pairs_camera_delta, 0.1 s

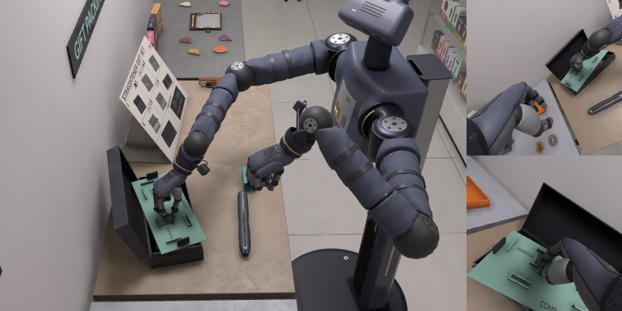R -183 172 1590, 6 88 47, -91 24 -34, 0, tips 17 41 124, 22 54 125, 9 53 124, -10 40 61, -21 40 55. L 71 73 1295, -1 77 64, 100 -3 4, 10, tips 15 -29 124, 15 -65 125, 6 -43 74, -10 -40 66, -21 -40 60. Base. Camera 2112, 1 -77 -64

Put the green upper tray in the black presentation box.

R: position x=+0 y=-6 z=-4 rotation rx=-1.0 ry=+0.6 rz=+2.4 thumb thumb_x=+1 thumb_y=+27 thumb_z=-13 index index_x=-1 index_y=-11 index_z=-4 middle middle_x=-3 middle_y=-13 middle_z=-7 ring ring_x=+0 ring_y=+0 ring_z=-2 little little_x=+0 little_y=+0 little_z=-2 | L: position x=+0 y=+0 z=+0 grip=+1 thumb thumb_x=+0 thumb_y=+0 thumb_z=+0 index index_x=+0 index_y=+1 index_z=+0 middle middle_x=+0 middle_y=+0 middle_z=+0 ring ring_x=+0 ring_y=+0 ring_z=+0 little little_x=-1 little_y=+0 little_z=-1 | base forward=+0 left=+0 turn_left=+0.0
